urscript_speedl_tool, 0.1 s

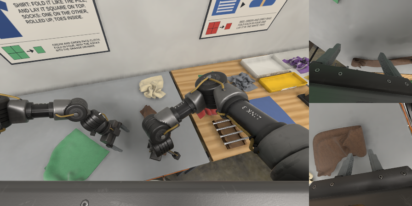R 7 682 199, -8 98 20, -24 18 -95, 39. L -166 683 245, 49 87 -11, 22 0 98, 100. Base. Head 0 54. Camera 1561, 0 81 58, 100 0 0

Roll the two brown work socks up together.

speedl(in_tool([0.049, -0.008, -0.006, 0.03, 0.06, 0.14]), a=5) # right
rq_move(165) # right
speedl(in_tool([-0.042, 0.037, 0.024, 0.07, 0.00, 0.12]), a=5) # left
rq_move(24) # left
set_base([0.000, 0.000, 0.15])
set_head([0.00, 0.00])
